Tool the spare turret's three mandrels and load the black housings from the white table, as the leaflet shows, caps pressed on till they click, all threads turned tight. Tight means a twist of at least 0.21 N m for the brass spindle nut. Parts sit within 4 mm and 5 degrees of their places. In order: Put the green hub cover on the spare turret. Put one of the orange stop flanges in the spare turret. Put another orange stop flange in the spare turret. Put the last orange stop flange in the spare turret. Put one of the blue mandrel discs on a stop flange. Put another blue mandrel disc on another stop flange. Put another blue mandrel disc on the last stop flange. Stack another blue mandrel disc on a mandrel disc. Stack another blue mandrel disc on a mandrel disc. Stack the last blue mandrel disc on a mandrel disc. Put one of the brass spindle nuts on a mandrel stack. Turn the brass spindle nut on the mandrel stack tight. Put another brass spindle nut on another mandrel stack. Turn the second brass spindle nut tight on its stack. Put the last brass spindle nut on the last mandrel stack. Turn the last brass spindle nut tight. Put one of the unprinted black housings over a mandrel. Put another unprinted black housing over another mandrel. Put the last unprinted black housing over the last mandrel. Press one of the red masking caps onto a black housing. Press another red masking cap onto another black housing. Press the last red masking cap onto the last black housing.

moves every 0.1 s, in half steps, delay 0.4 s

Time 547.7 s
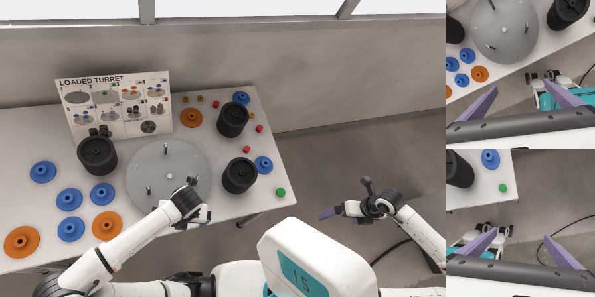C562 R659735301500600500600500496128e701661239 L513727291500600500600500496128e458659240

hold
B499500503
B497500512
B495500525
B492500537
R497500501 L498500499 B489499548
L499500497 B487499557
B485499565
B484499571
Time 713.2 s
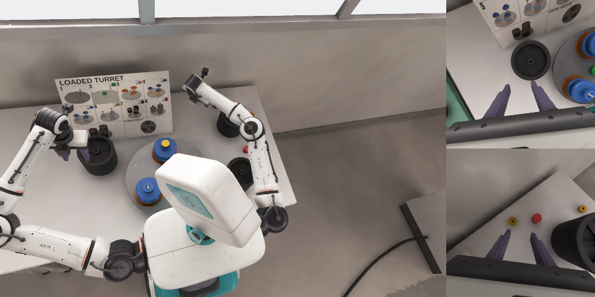C562 R533781447520591536588500452054e572708371 L421749347499600500600500508057e400700277

R499508527504468500500
R497504514504484501500
R500502504502496501500
hold
hold
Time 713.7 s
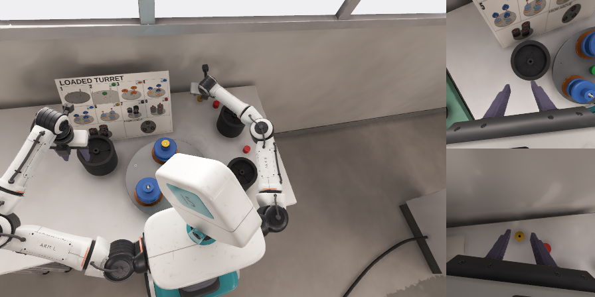C562 R533785460498588547600500504054e583712373 L421749348499600500600501508057e400700277

R499520497
R499540497
R501546498
R502536501
R500522500
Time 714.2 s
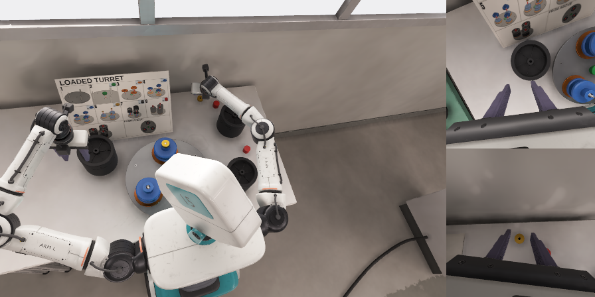C562 R533786462496588548600500508054e584713373 L421749347499600500600500509057e400700277

hold
R500500500
R501500498500500500460
R500500500500500500460
R500500500500500500460
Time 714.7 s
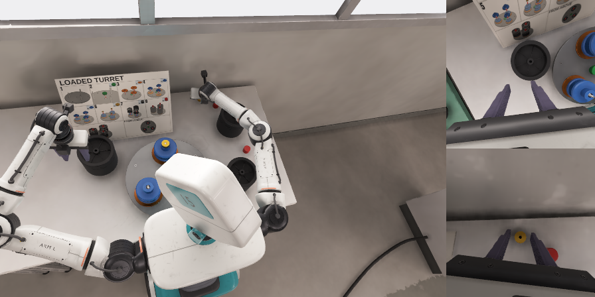C562 R533795461496588548600500508054e583718374 L421749348499600500600501508057e400700278

hold
hold
R500500500500500500464
hold
R500500500
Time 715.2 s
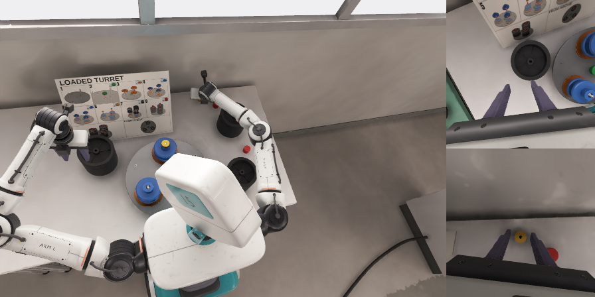C562 R533795461496588548600500508047e583718374 L421749347499600500600501508057e400700278

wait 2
R500482500
R499460497
R494430483500496500500
R485414465500490500500
R478416445498484499500
R471428428498480499500
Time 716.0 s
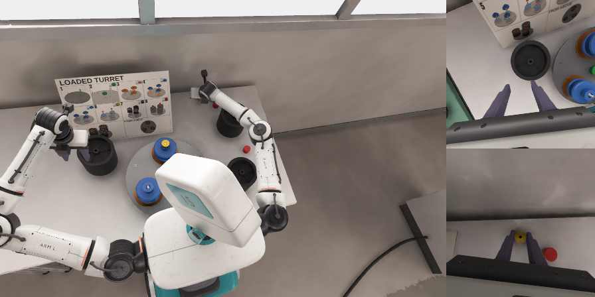C562 R533792461496588548600500508031e583717374 L421749348499600500600501508057e400700278

R465442417498476499500
R464454408498474499500e538456484
R461464403497474501500e534460483
R461470403497472501500e527466484
R460472400498472499500
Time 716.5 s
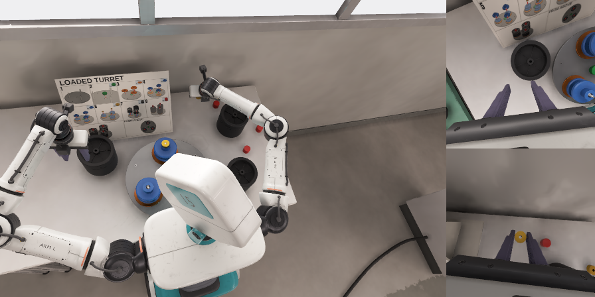C562 R527772448490587548598500521031e593704372 L421749348500600500600500508057e400700278

R458474399498472499500
R458474399500472500500
R460474400500472500500
R461474398498472499500
R461476398498472499500
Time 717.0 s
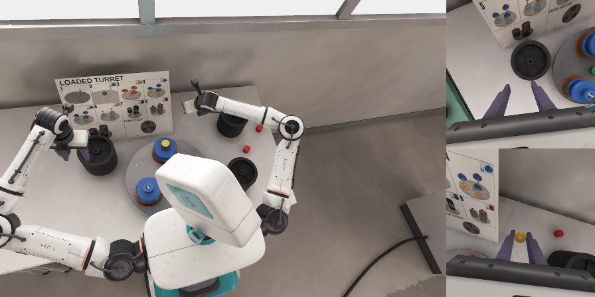C562 R517763421479588543589500545031e601693368 L421749348500600500600500508057e400701278

R461476398497472501500
R460474400497472501500e489476490
R460474400498470499500
R461474398500472500500
R461474398500472500500
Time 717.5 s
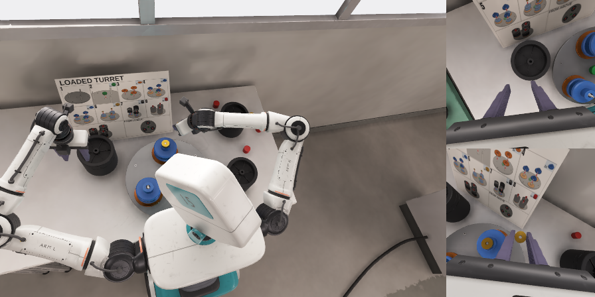C562 R506756393468588536575499566031e602688365 L421749347500600500600500508057e400701278

R461474398500472500500
R460476400497472501500e466478489
R463478399497472501500
R463484399500472500500
R463498399500472500500
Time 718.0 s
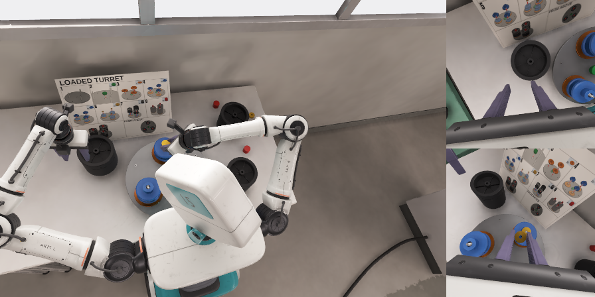C562 R496749366460588527554499584031e597682362 L421749347499600500600501508057e400701278

R465524410497474501500
R473546428497480501500e452504497
R484550456499488502500
R494540481500494500500
R500522494
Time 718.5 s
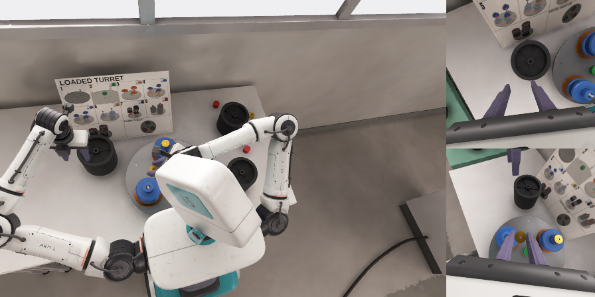C562 R486746338455588515531499595031e585676359 L421749347499600500600501508057e400701278

R500508500
hold
R500500500
hold
R500508500
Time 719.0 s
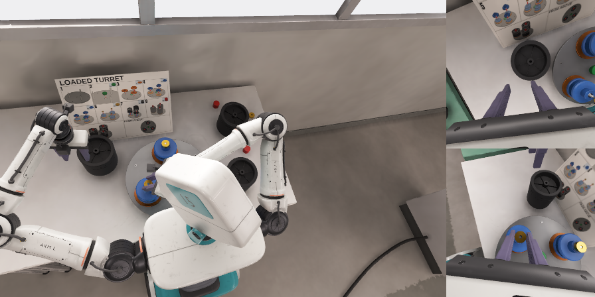C562 R483756330454588511523500597031e577678359 L421749348499600500600501508057e400701278

R498516499
R498520499
R500518500
R500514500
R500510500
R502506501500500500500
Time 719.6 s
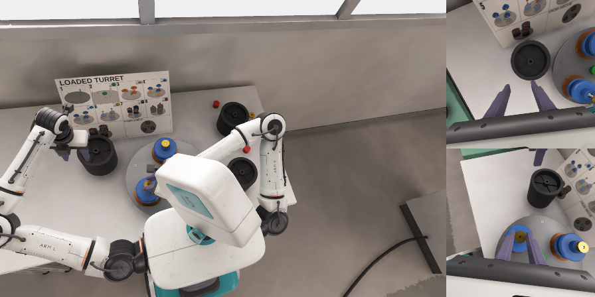C562 R483758330454588511523500597031e576679360 L421749347499600500600501508057e400701278

hold
hold
R500502500
R500502500500500500513
R500500500
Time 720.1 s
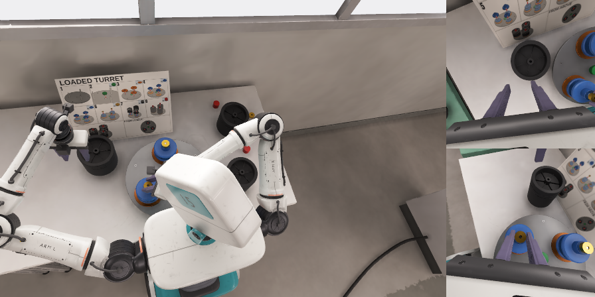C562 R482761330453588511523500597031e575680360 L421749347499600500600501509057e400701278

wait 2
R500500500501500498500
R500500500498500493500
R500502500498500489500
R502502501495500479500
R502502501494500470500
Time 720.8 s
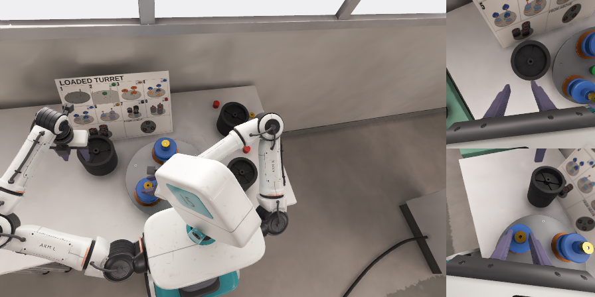C562 R483761330453588511523500597044e575680360 L421749347499600500600500509057e400701278

R502504501491500467500
R503504499491500467500
R503504499491500467500
R503504499493500468500
R503502499494500475500
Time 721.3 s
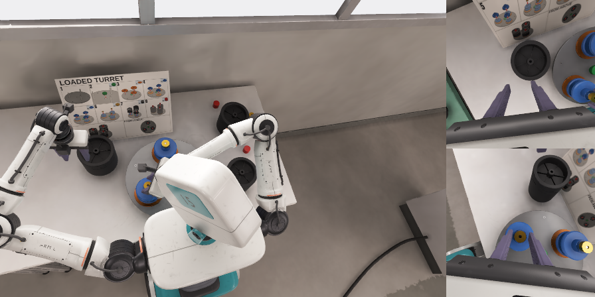C562 R483761330468594508523500597044e569681359 L421749348499600500600501508057e400701278

R503502499497500484500
R502502501498500493500
hold
R500500500
hold
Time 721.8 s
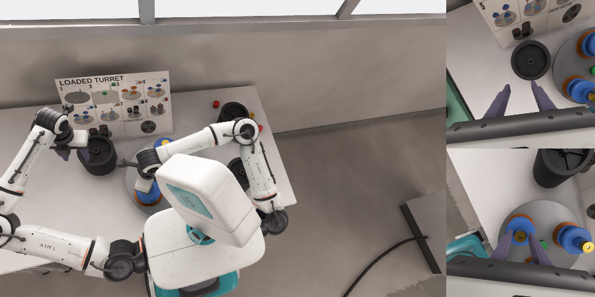C562 R483762330497600500523500597044e556685356 L421749347499600500600501508057e400701278

R500500500502500501475
hold
R500500500
hold
hold
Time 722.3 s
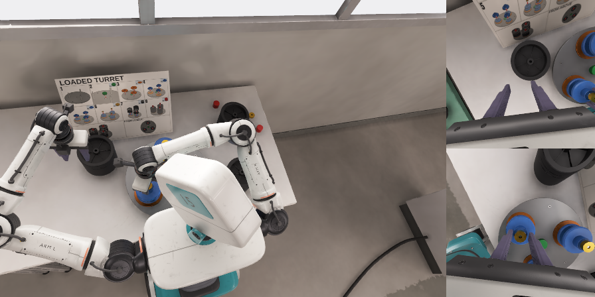C562 R484762329500600500523500597044e554685355 L421749347499600500600501508057e400701278

hold
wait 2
R500500500500544500500e500482487
R500500500500586500500
R500500500500600500500
R500500500498602499500e500468477
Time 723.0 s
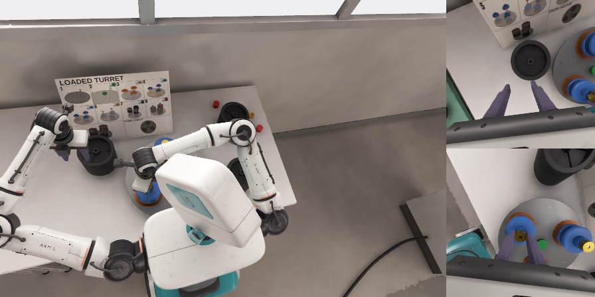C562 R484762329500600500523500597031e554685355 L421749347499600500600500509057e400701278

R500500500498602499500
R500500500500602500500
R500500500500602500500e498468470
R500500500500602500500
R498500499500602500500
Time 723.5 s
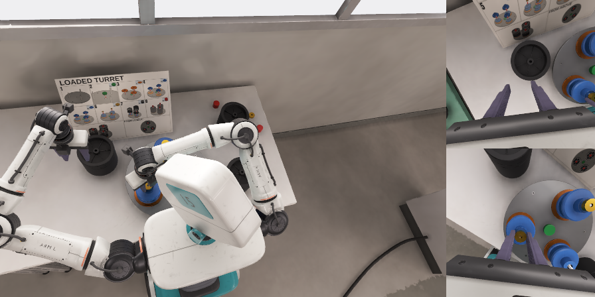C562 R484762330500600500581500559031e554679351 L421749348499600500600500508057e400701278

R498500499500602500500
R498500499500602500500e494480475
R498500499501602498500e496490488
R497500501501602498500e498496495
R497500501500602500500e499500497
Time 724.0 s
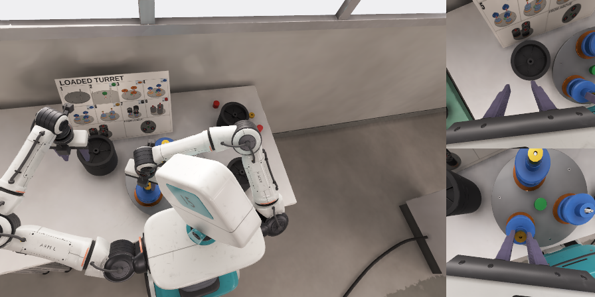C562 R484762330500600500595500467031e554671343 L421749347499600500600501508057e401701278

R497500501500602500500e502502501
R497500501500602500500e501502503
R497500501500602500500e500498500
R497500501502602501500e501502503
R497500501502602501500e502504505
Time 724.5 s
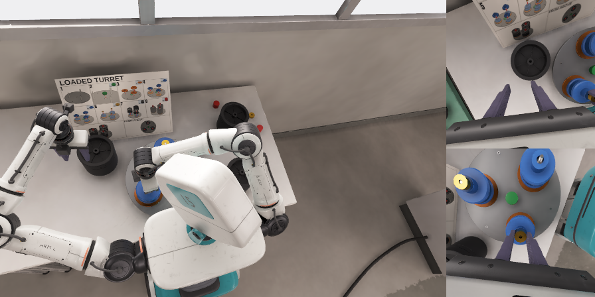C562 R484762329500600500527500404031e553668339 L421749347499600500600501508057e400701278

R497500501500602500500e502504505
R497500501500602500500e501500503
R497500501500602500500e500498500
R499500502500602500500e501498498
R499500502502602501500e502500501
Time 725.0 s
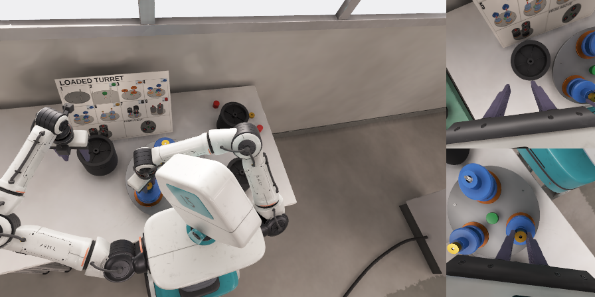C562 R484762329500600500436500423031e553668339 L421749347499600500600501509057e400701278

R499500502502602501500e501502503
R499500502500602500500e500504506
R499500502500604500500e499502502
R499500502500596500511e500500500
R499500502500560500500
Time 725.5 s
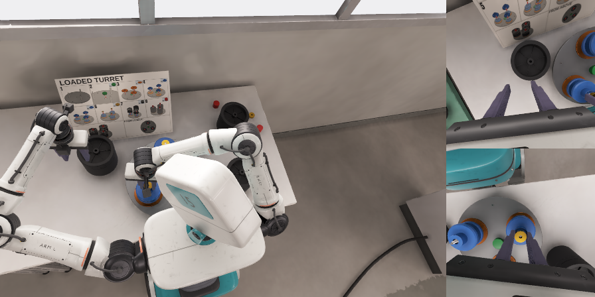C562 R484762329500600500400500509031e553668339 L421749347499600500600501508057e400701278

hold
hold
hold
hold
hold
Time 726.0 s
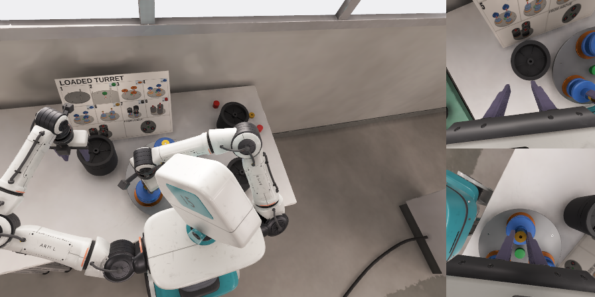C562 R484762329500600500440500580031e553668340 L421749347499600500600501508057e400701278

hold
R500500500500456500500
R500500500500410500500
R500500500500394500500
R500500500500394500500
R500500500500394500500
R500500500500394500500
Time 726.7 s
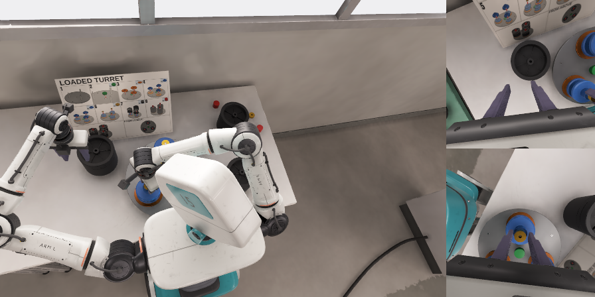C562 R484762329500600500431500572042e553669341 L421749347499600500600500508057e400701278

R500500500500394500500
R500500500500394500500
R500500500500394500500
R499500502500394500500
R500500500500394500500
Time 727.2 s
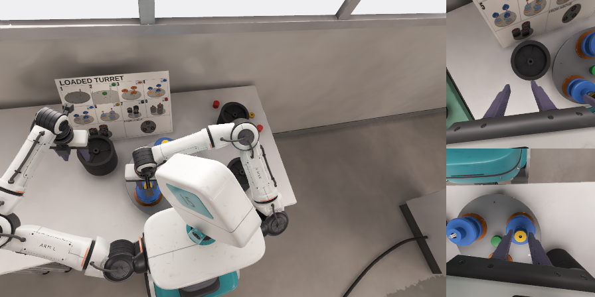C562 R484762329500600500402500480042e554678350 L421749347499600500600501508057e400701278

R500500500500394500500
R500500500500394500500
R500500500499394502500
R500502500500394500500
R500502500500394500500
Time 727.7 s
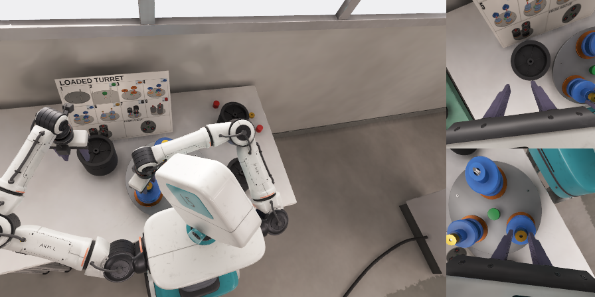C562 R484762330500600500464500407042e554687356 L421749347499600500600501508057e400701278

R498500499500394500500
R500500500500394500500
R501500498500394500500
R500500500500394500500
R500500500501394498500
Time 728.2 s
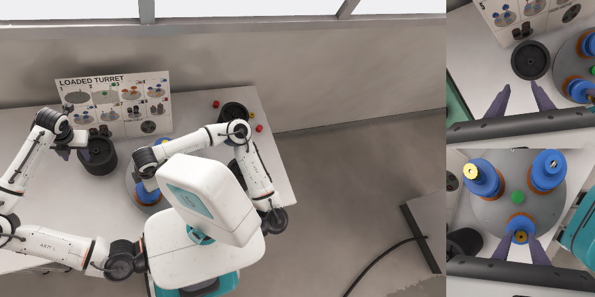C562 R484762330500600500560500420042e553695359 L421749347499600500600500508057e400701278

R500500500500392500500e494510500
R500500500500392500500
R500500500500394500500
R500500500500394500500
R500500500500402500500
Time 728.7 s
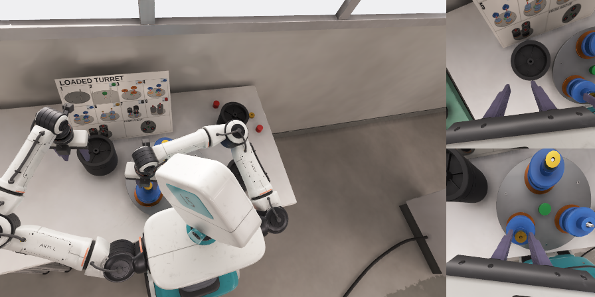C562 R484762330500600500600500507042e552701361 L421749348499600500600501508057e400701278

R500502500500438500500
hold
hold
R500498500502500501477
hold
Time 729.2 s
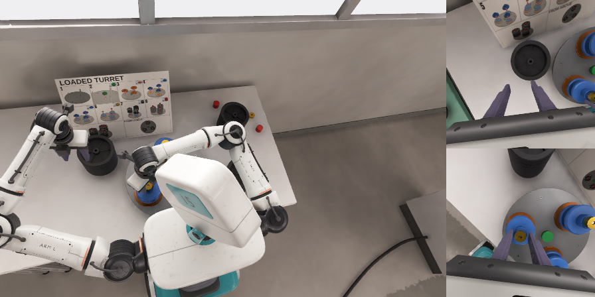C562 R484762330500600500549500587042e551705362 L421749347499600500600500508057e400701278

R500500500
hold
hold
hold
hold
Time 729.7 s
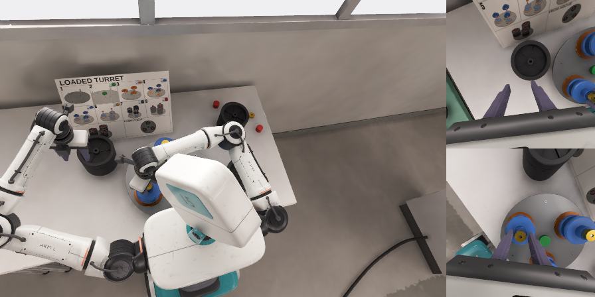C562 R484762329500600500540500592041e551705362 L421749347499600500600501508057e400701278

hold
R500500500500546500500
R500502500500590500500
R500502500498606499500
R500502500498606499500
R500502500500606500500
R500500500500606500500
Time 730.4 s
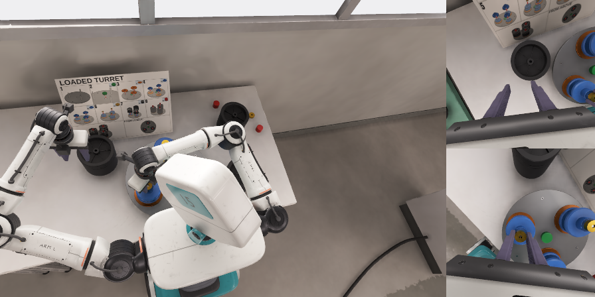C562 R484762329500600501560500580031e551704362 L421749348499600500600501508057e400701278

R500500500500606500500
R498500499500606500500
R498500499500608500500
R498502499500608500500e503472491
R498502499500606500500
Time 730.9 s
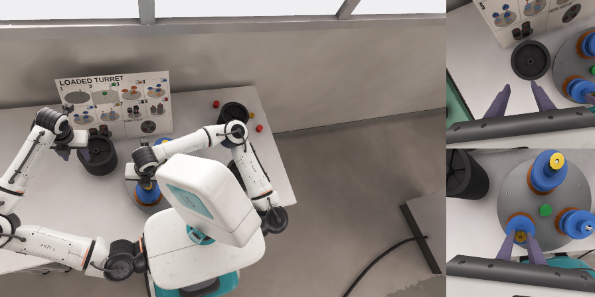C562 R484762330500600500600500492031e552700361 L421749347499600500600501508057e400701278

R497502501500606500500
R497502501500606500500
R497502501500606500500
R497500501500606500500
R497500501500608500500
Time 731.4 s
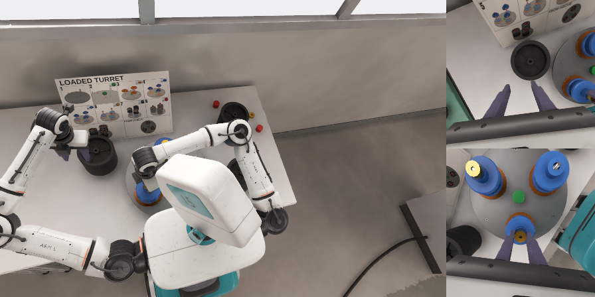C562 R484762329500600500547500412031e553694359 L421749347499600500600501508057e401701278

R497500501500608500500
R497500501502606501500
R497500503502606501500
R497500503500606500500e499464474
R499500504500606500500
